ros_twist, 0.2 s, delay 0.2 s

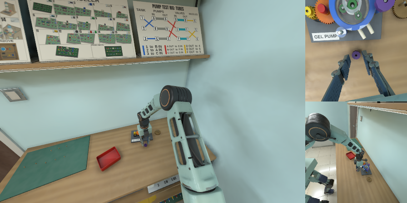R 544 158 824, 0 -1 -100, 31 -95 0, 35. Base. Camera 10 130 1536, 85 -5 -52, -6 -100 0

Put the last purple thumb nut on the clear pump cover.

twist: {linear: {x: -0.005, y: 0.001, z: -0.030}, angular: {x: 0.00, y: 0.00, z: 0.00}}
gripper: {position: 0.035}
cmd_vel: {linear: {x: 0.000, y: 0.000}, angular: {z: 0.00}}
